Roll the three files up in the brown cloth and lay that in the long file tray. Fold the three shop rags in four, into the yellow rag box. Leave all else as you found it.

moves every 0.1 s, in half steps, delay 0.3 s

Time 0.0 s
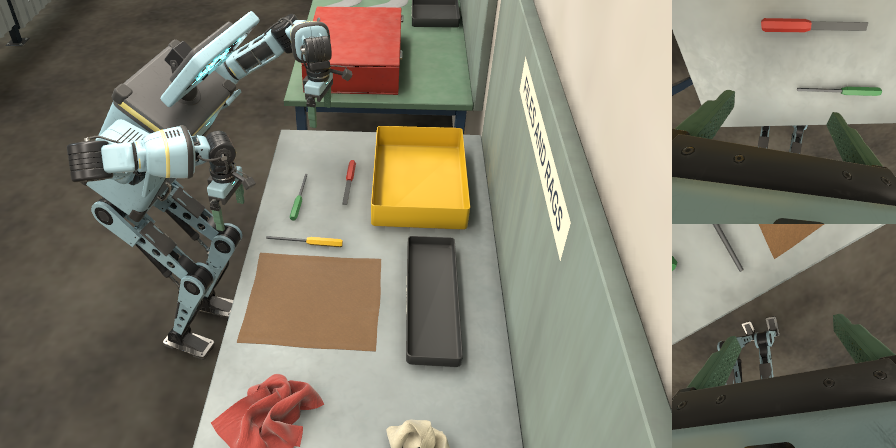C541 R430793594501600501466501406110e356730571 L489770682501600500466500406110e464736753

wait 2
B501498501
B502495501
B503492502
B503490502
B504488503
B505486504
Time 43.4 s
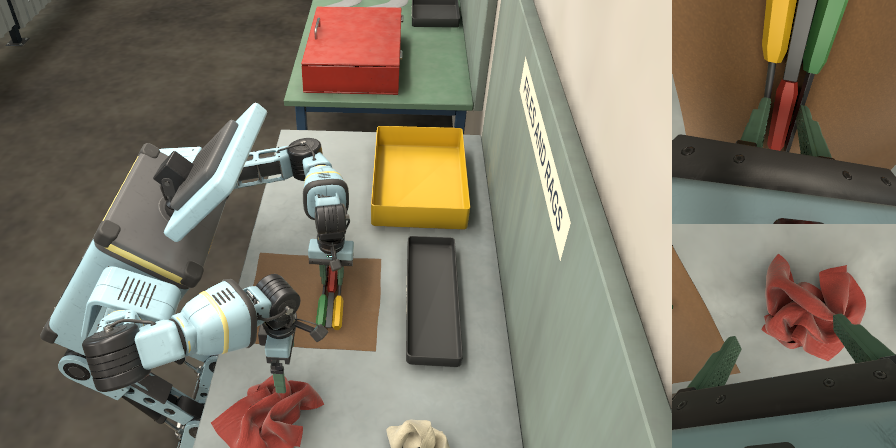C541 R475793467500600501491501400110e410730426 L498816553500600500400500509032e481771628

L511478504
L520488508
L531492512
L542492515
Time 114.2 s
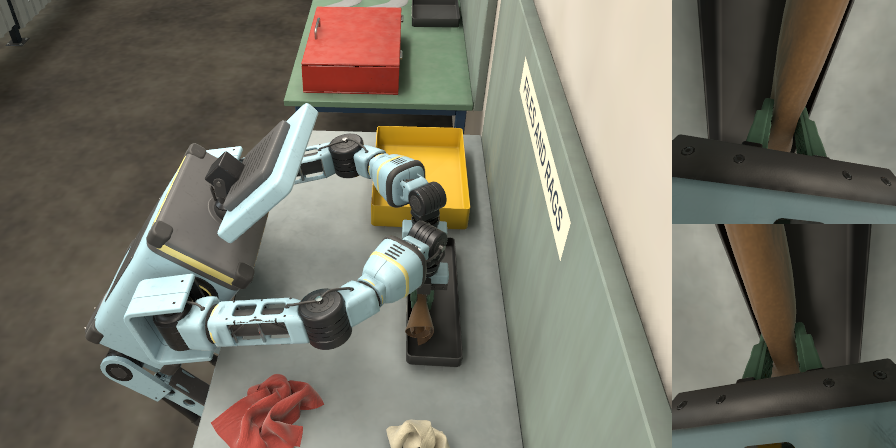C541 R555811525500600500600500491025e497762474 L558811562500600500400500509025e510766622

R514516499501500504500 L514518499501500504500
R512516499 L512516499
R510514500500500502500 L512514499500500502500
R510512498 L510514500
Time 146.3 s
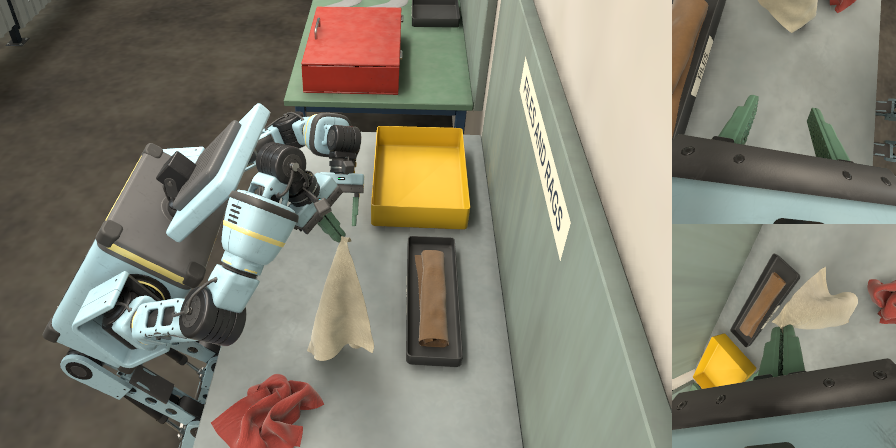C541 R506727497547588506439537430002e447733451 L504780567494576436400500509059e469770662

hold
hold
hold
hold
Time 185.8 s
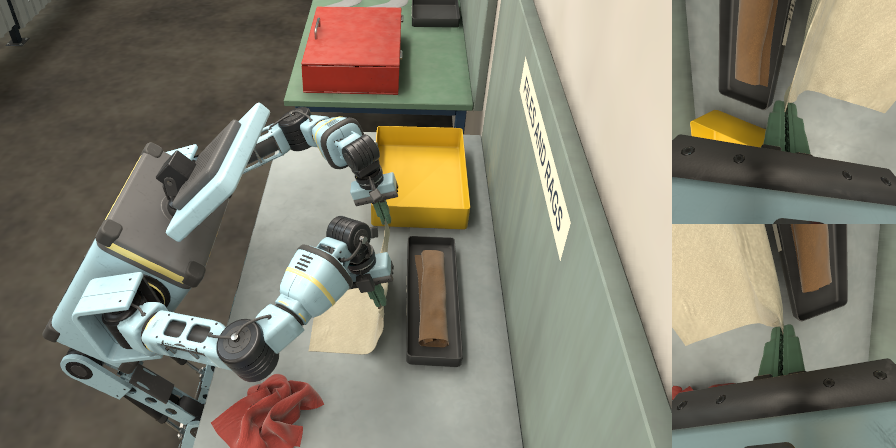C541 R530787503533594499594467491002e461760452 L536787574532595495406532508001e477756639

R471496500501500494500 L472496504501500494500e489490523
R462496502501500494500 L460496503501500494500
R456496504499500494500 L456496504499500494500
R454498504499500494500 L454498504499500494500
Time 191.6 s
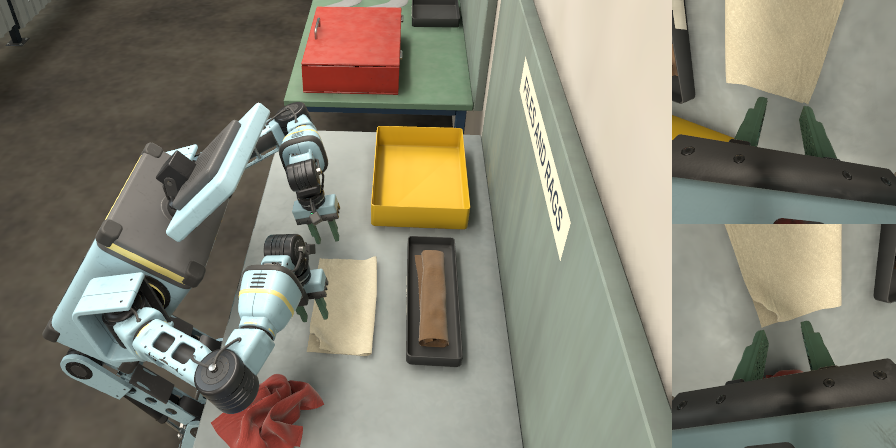C541 R490798506526597498596474491040e451763436 L496798573526597498404526509039e473756651

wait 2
R493502514501514504500 L519502485501514504500
R485504526504528507503 L539504471504530507503
R484506530504534507500 L544506466504534507500
R486506530504534507500 L542506466504534507500
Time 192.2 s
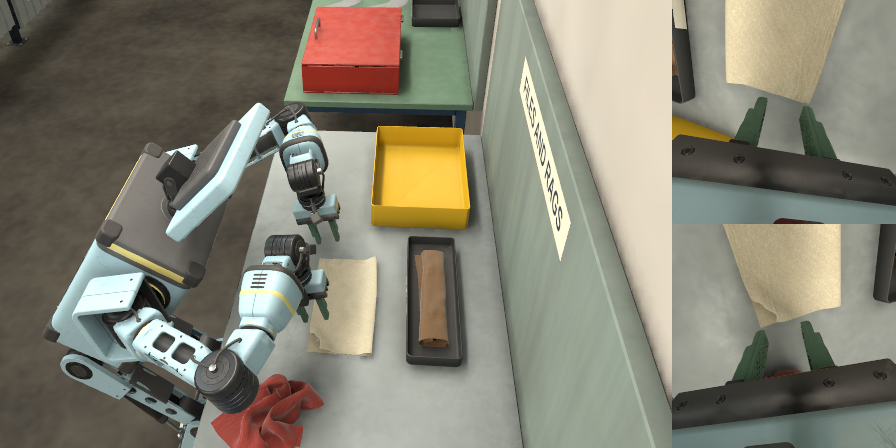C541 R490798506525597497596474490040e452763438 L496798573525597498404526510039e473757650

R486506532504534507500 L538506467503534505500
R490506529504534507500e516490527 L536506468501534506500e513504464
R492508528504534507500e514490528 L534508468502534508500
R492508528506534507500 L530508469504534507500
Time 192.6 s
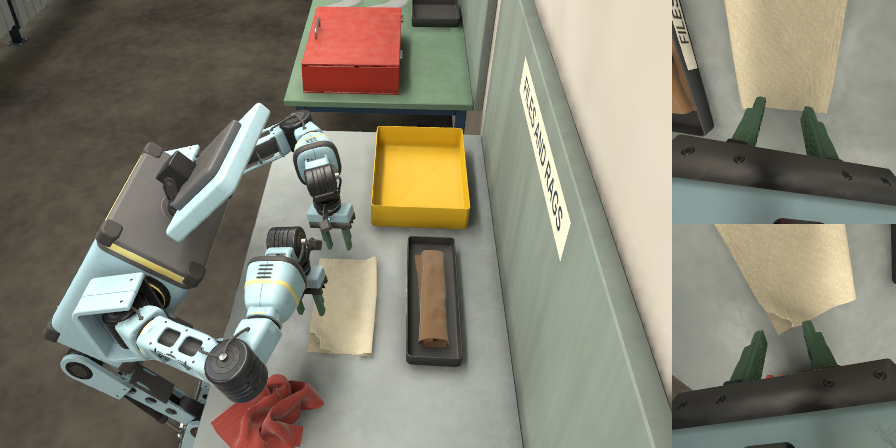C541 R487800513518598495592481465043e457762444 L506800565518598495408519535042e478760641

R494508528506534507503 L527510472504534507503
R496510528504532507500 L525510472503534505500
R496510528504532507500 L521510473503534505500
R497510525504534507500 L517510474503534505500
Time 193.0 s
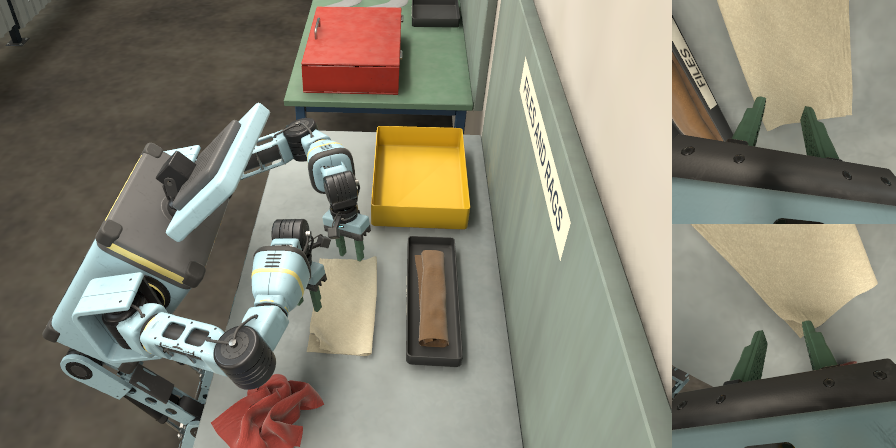C541 R485801519511599494580487442044e460760450 L513801558511599494420512558042e480761632

R501510524505534503500 L514510472503534503500
R503512524504534501500 L515512474502534502500
R505512523502534502500 L513512475502534502500
R507514523502532502500e509500521 L513512475502534500500
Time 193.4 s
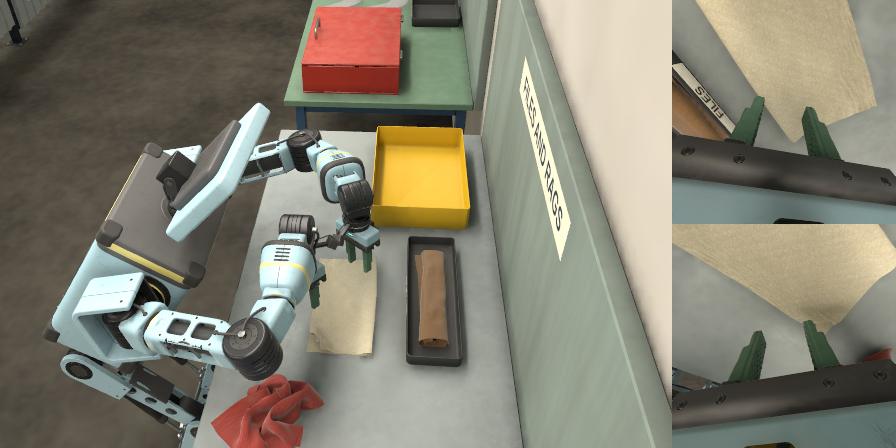C541 R484804525504600494563493423046e463761455 L517804552504600495437507577045e482763623

R509516523504534499500e506496517 L511514475502534500500
R509516523504534499500 L509518476504534499500
R513516522504532501500 L509518477504532501500
R515518521504534501500 L509518477502532502500e498502472
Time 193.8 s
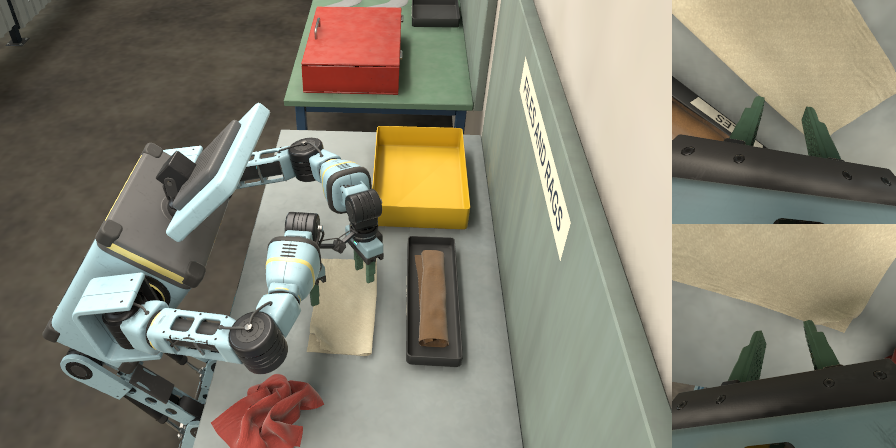C541 R486806531502600496541495409046e465761459 L520806547502600496459505591045e483765616

R517520521502534502500 L507518478502534500500
R519518520502532500500 L504518479502534500500
R520520518504534499500 L502520479502534502500
R520520516504532501500 L502520479502532500500
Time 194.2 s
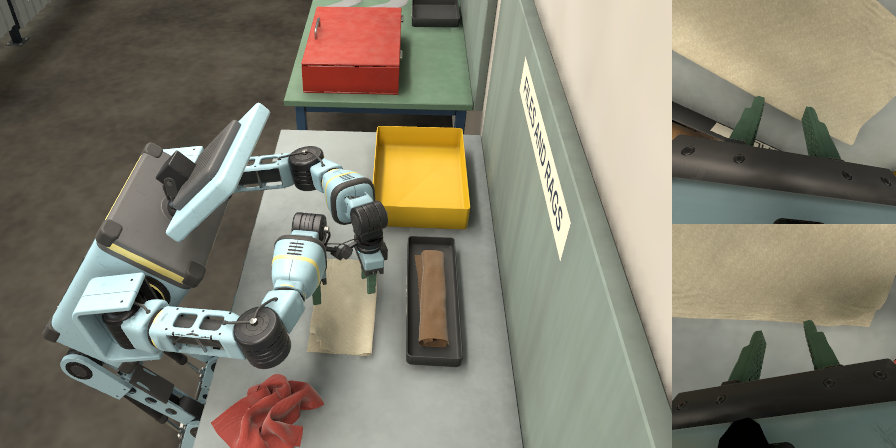C541 R489810535500600498516498401046e467763464 L522811541500600498484502599045e483766608

R512512510502518500500 L501512487502518500500
hold
R498500500500500500500
hold
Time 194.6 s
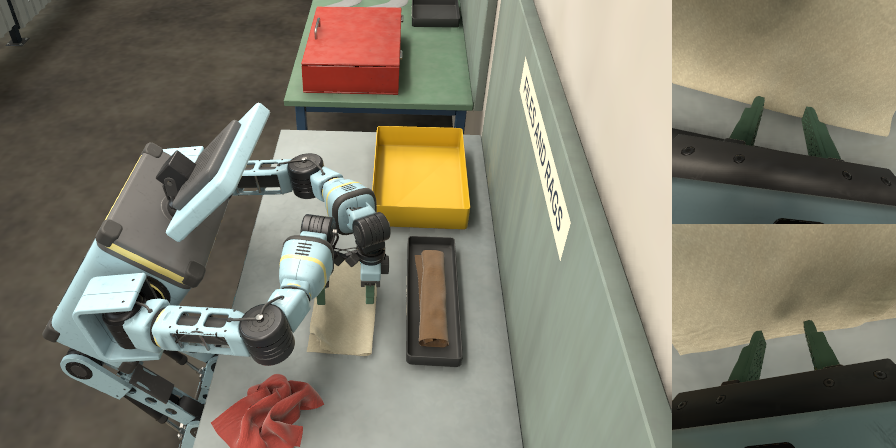C541 R493815539499600500492500400046e468765467 L522815537500600500508500600045e483769603

hold
hold
R500498500
hold
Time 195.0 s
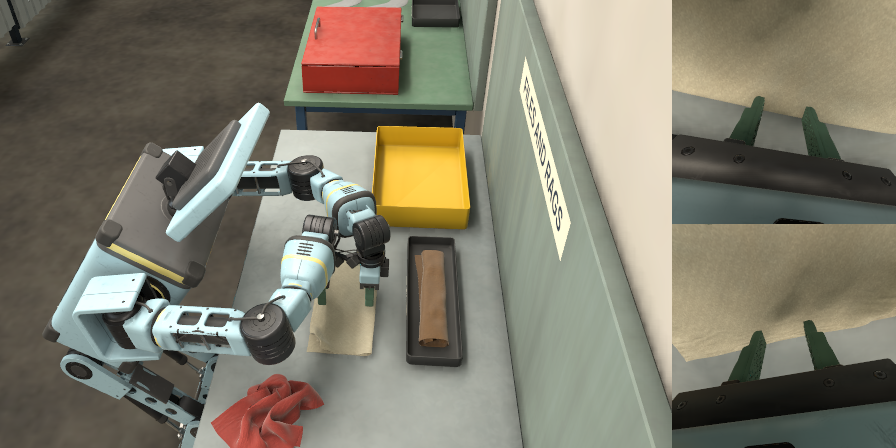C541 R493815539500600500491500400046e468765466 L522815537500600500508500600045e483769603

hold
hold
R498512500 L500512500
R498524500 L500522500
R500526500 L500526500
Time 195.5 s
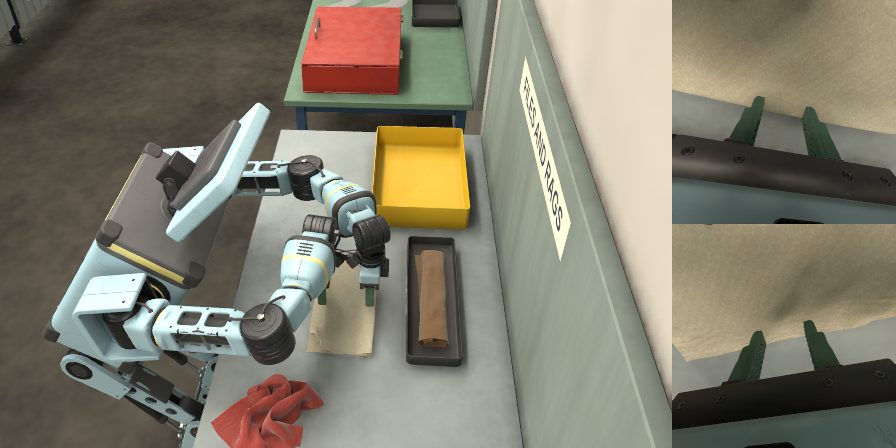C541 R493815539500600500491500400046e468765466 L522815537500600500508500600045e483769603

R502522500 L500520500
R500518500 L500516500
R500514500 L500514500
R500510500 L500512500
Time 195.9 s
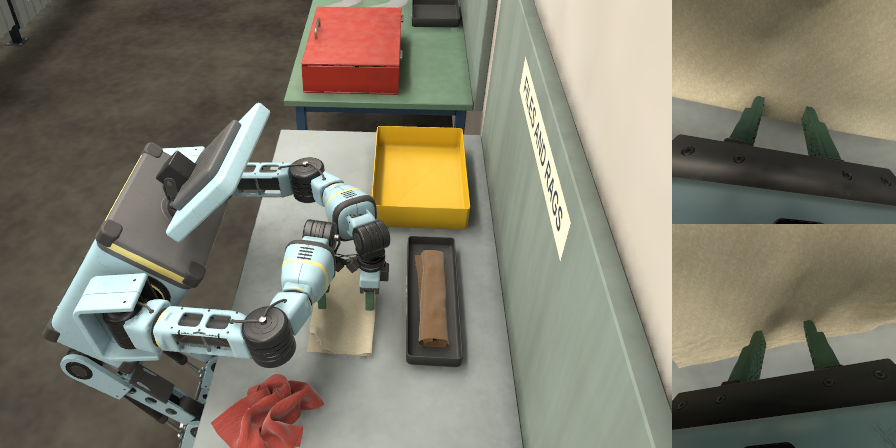C541 R493820539500600500491500400046e468768466 L522819537500600500508500600045e483771603

R500508500 L500508500
hold
L500506500
hold
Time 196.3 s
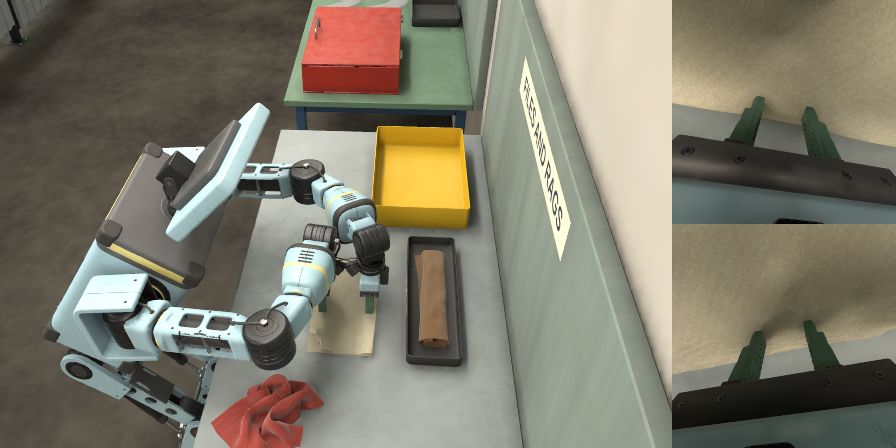C541 R493822539500600500491500400046e469769466 L522821537500600500508500600045e483773603

hold
R500504500500500500492 L500506500500502500492
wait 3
R500504500500500500494 L500506500500500502494
hold
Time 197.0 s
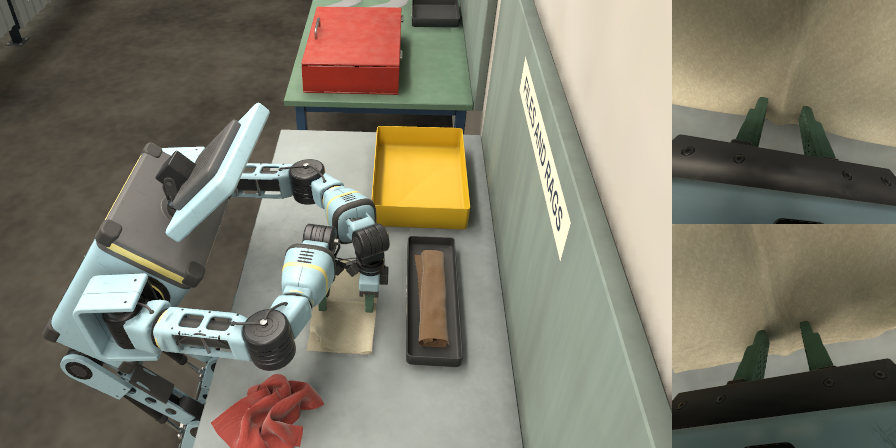C541 R493822539500600500491500400038e468769466 L522821537500600500509500600038e483773604

L500506500500500500500
hold
R500506500498500500493 L500506500500500500493
Re501496504
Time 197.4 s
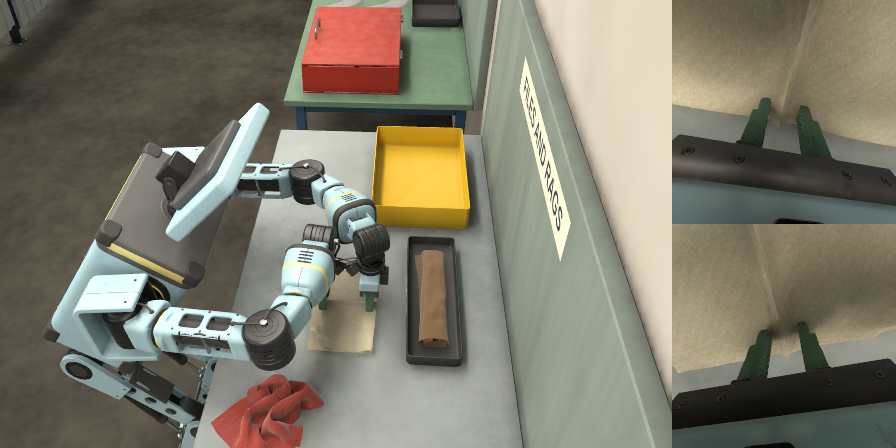C541 R493822539500600501491501400033e468769466 L522821537500600500509500600032e483773604

Le500496500
hold
R500506498500500500493 L502506500500500500493
hold
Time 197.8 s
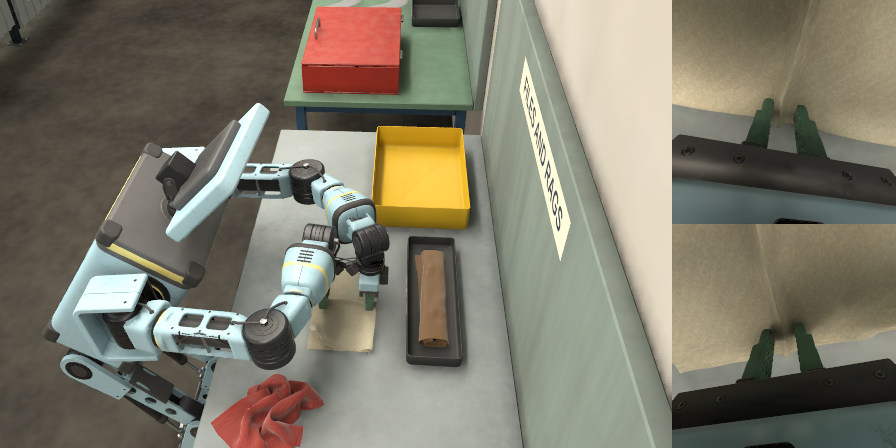C541 R493822539500600500491500400026e468768466 L522821537500600500509500600025e483772604

L500506500
hold
R500504500500500502493 L502506500500500500493
hold
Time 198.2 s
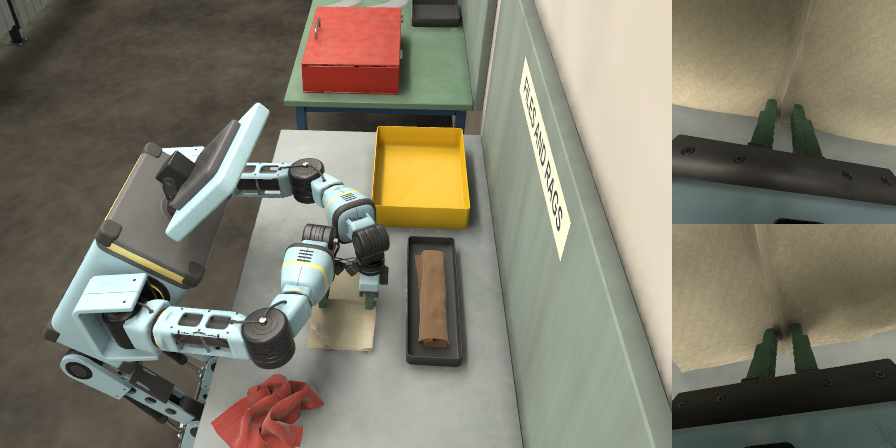C541 R493822539500600500491500400019e468768466 L522821537500600500509500600018e483772604

hold
hold
R502504500498500500496 L500506500500500500496
hold
hold
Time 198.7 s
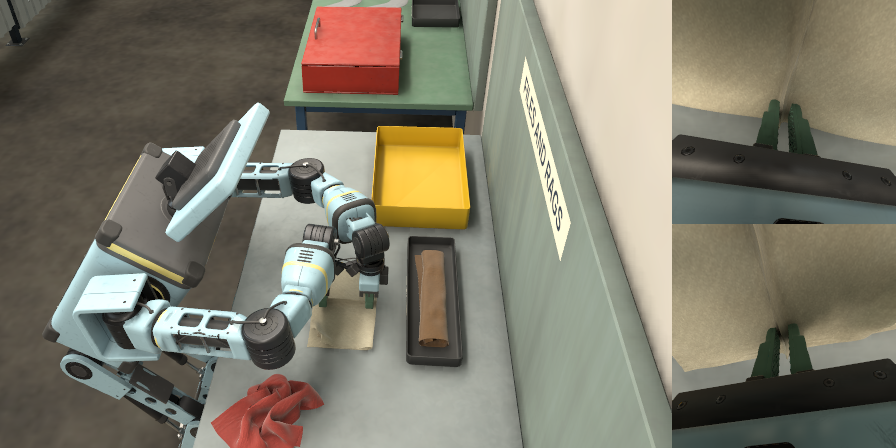C541 R493822539500600501491501400012e468768466 L522821537500600500509500600012e483772604

hold
R500504500500500500495 L500506502500500502495
hold
L502506500500500500500
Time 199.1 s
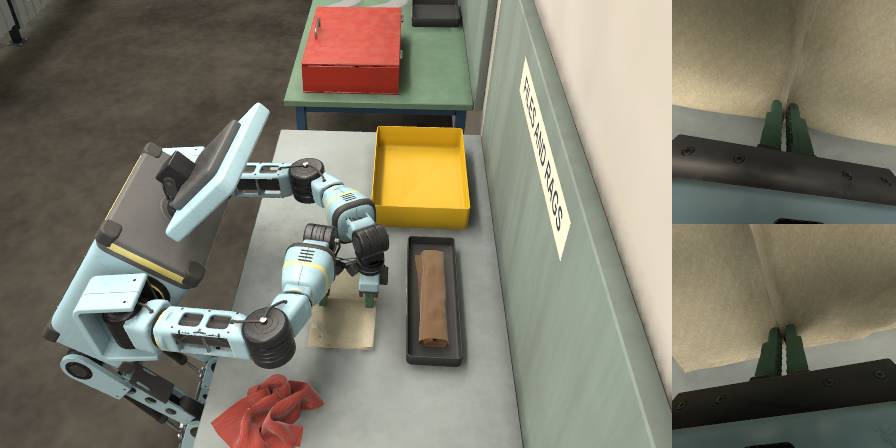C541 R493822539499600500491500400007e468768466 L522821537500600500509500600007e483772604

hold
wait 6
R502486500 L500488500
R502468500 L500470500
R500456500 L502458500
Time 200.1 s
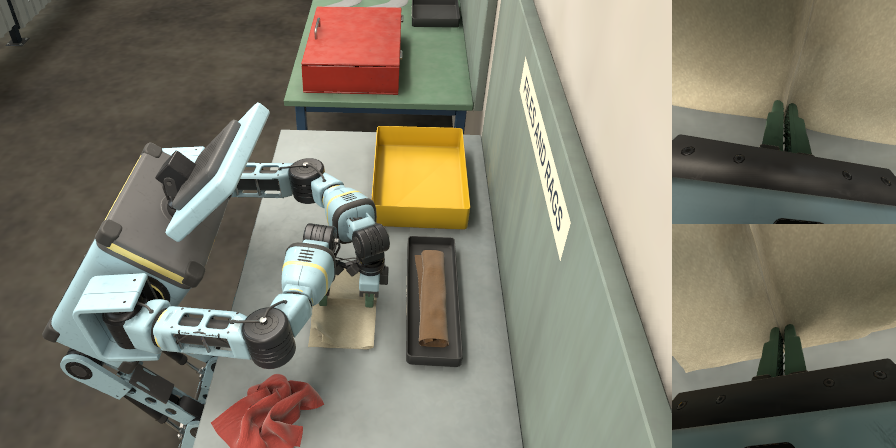C541 R493822539500600500491500400004e468768466 L522821537500600500509500600003e483772604

R498454500 L500456500
R500454500 L500454500
R500452500 L500452500
R500446500500496498500 L500448500500496502500
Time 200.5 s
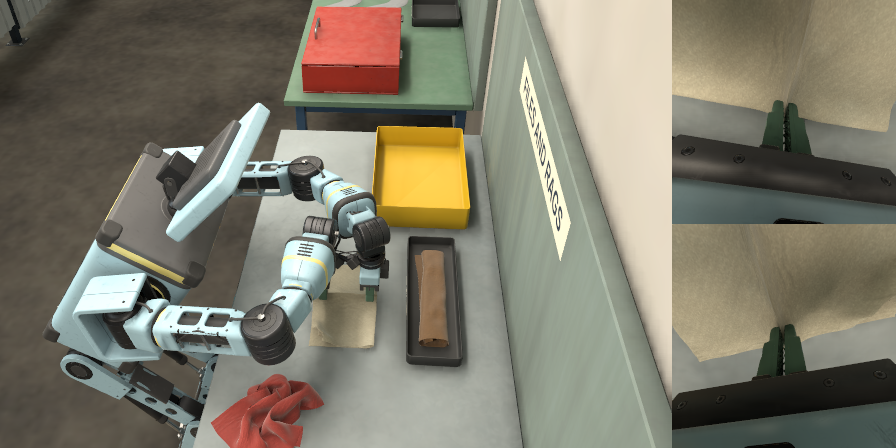C541 R493813539500600500491500400004e468764467 L522813537500600500509500600003e483768603

R500442498499494496500 L500442500501494504500
R499436496499494494500e490464502 L500436502499494504500
R501432496501494494500e489458505 L500432502499494504500
R500434498501494496500e489462505 L501434504501492504500
